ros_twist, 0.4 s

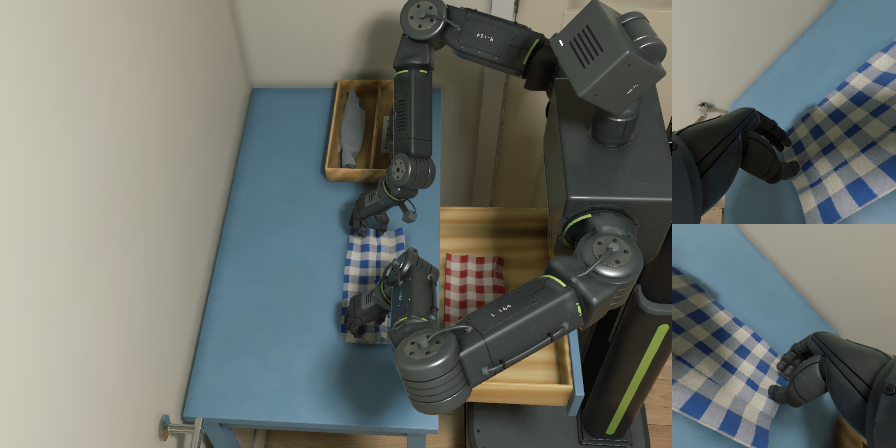R 456 -88 825, -6 0 -100, 100 3 -6, 22, tips 13 22 104, 17 57 105, 3 57 105, -11 56 102, -23 58 92. L 446 128 823, -6 0 -100, -100 -5 6, 22, tips 13 -22 104, 17 -56 105, 3 -58 105, -11 -56 102, -23 -58 92. Base. Camera 335 890 2154, 12 -60 -79, -99 -9 -8

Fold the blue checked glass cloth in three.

right_twist: {linear: {x: 0.000, y: -0.001, z: -0.036}, angular: {x: -0.01, y: 0.06, z: 0.00}}
right_gripper: {position: 0.011}
right_thumb: {thumb_x: 0.000, thumb_y: 0.012, thumb_z: -0.002}
right_index: {index_x: 0.000, index_y: -0.007, index_z: -0.001}
right_middle: {middle_x: 0.000, middle_y: -0.004, middle_z: 0.000}
right_ring: {ring_x: 0.000, ring_y: -0.003, ring_z: 0.000}
right_little: {little_x: 0.000, little_y: -0.003, little_z: 0.000}
left_twist: {linear: {x: -0.001, y: 0.002, z: -0.036}, angular: {x: 0.00, y: 0.03, z: 0.00}}
left_gripper: {position: 0.013}
left_thumb: {thumb_x: 0.000, thumb_y: -0.006, thumb_z: -0.001}
left_index: {index_x: 0.000, index_y: 0.006, index_z: -0.001}
left_middle: {middle_x: 0.000, middle_y: 0.006, middle_z: -0.001}
left_ring: {ring_x: 0.000, ring_y: 0.003, ring_z: 0.000}
left_little: {little_x: 0.000, little_y: 0.003, little_z: 0.000}
cmd_vel: {linear: {x: 0.000, y: 0.000}, angular: {z: 0.000}}
